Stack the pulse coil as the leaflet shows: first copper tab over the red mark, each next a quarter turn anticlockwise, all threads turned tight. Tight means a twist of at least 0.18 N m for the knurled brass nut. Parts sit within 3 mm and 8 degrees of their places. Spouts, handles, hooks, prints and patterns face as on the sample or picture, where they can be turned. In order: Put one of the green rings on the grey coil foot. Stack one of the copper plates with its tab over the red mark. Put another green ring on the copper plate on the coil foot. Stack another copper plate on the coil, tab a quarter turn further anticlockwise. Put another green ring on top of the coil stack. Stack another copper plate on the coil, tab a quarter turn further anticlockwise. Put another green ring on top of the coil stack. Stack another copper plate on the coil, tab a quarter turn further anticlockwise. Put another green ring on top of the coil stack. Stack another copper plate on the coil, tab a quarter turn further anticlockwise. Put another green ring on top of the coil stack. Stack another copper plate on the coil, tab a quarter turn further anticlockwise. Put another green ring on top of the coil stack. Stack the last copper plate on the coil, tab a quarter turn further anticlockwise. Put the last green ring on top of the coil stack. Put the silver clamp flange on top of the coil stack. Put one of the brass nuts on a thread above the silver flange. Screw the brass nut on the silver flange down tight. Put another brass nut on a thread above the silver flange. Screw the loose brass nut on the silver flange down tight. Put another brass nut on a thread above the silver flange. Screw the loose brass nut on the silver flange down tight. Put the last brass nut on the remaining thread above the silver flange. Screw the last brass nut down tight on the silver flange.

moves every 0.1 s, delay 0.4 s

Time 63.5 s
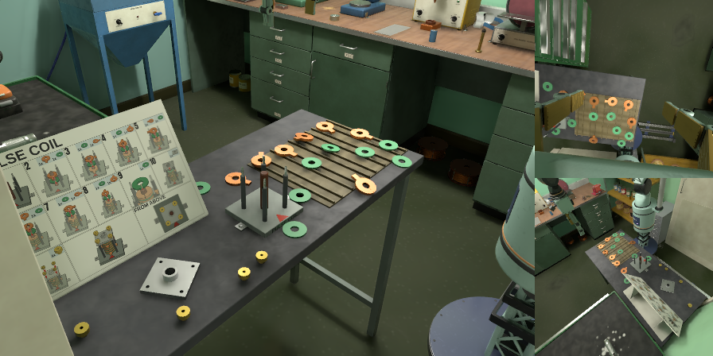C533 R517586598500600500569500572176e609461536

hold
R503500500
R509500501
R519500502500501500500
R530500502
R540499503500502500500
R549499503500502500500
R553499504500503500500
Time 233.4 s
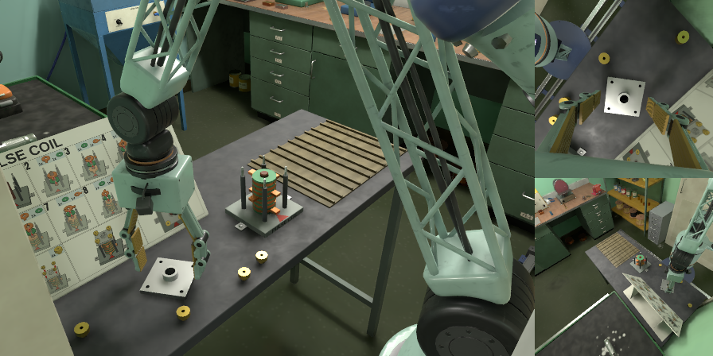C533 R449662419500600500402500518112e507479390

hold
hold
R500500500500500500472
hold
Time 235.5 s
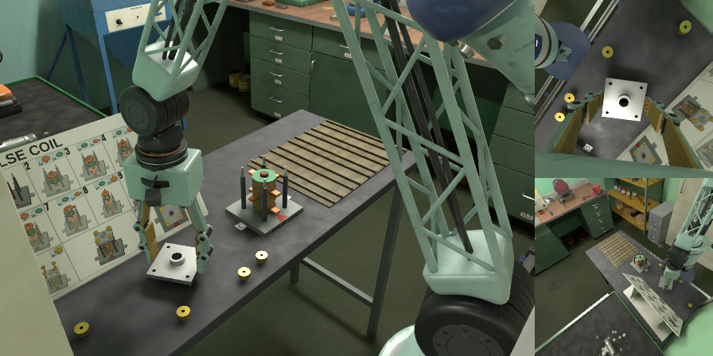C533 R454659424499600499403500524095e510478391

R529467534502509499500
R528469534502509498500
R528474534502510498500
R528479534501510498500
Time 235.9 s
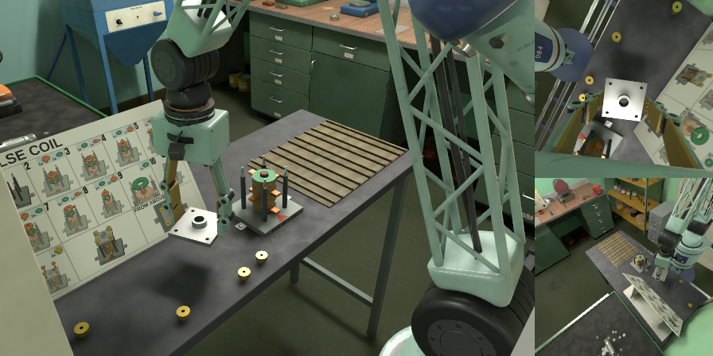C533 R465645438499600498407500537095e526472391

R529485535501510499500
R529490535502510499500
R528495533502510499500
R527497531502509498500
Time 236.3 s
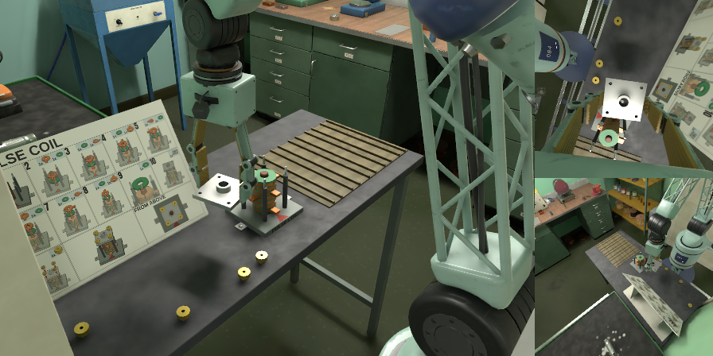C533 R477633452499600499413500550095e538469390

R523498528501508498500
R518499523501506498500
R513502516502504499500
R508504510502503499500
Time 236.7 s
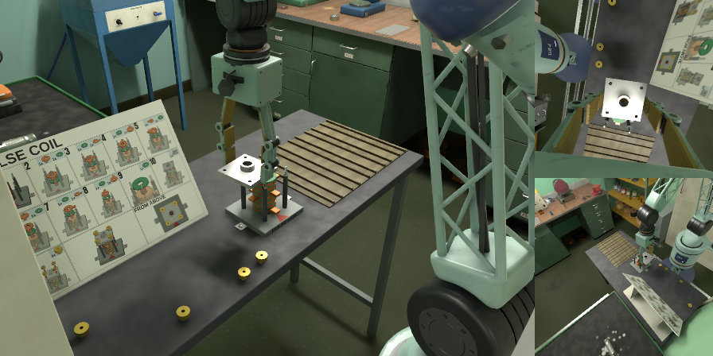C533 R490630466498600499422500562095e544469394

R504502504
R500501501
hold
hold
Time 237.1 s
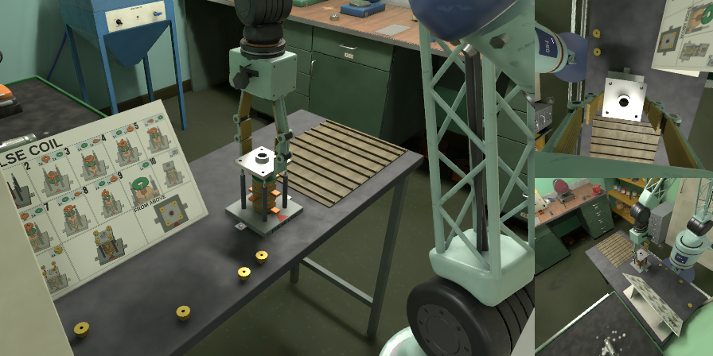C533 R497631475499600499427500569095e545470399

R500498500
hold
hold
hold
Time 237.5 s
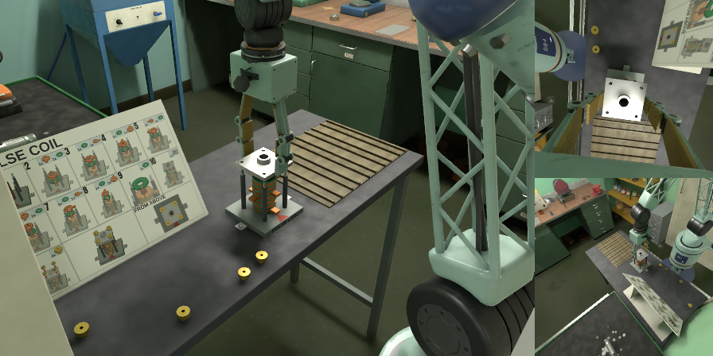C533 R497632476500600500428500569095e545470400

R501499500
R501501500500499500500
R500503500
R500505500
R500507500
R500508500
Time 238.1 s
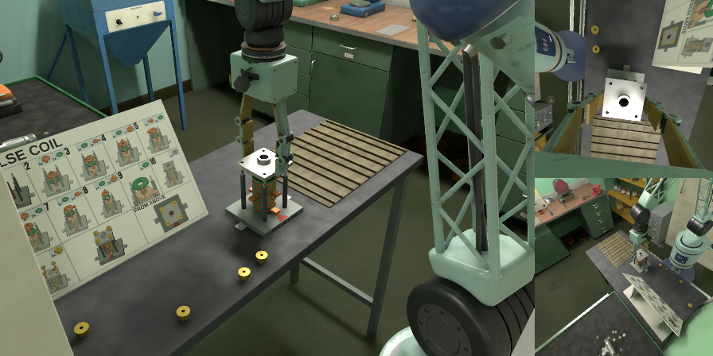C533 R497633476500600500428500569095e545470400

R500507500
R500506500
R500504500
R500501500
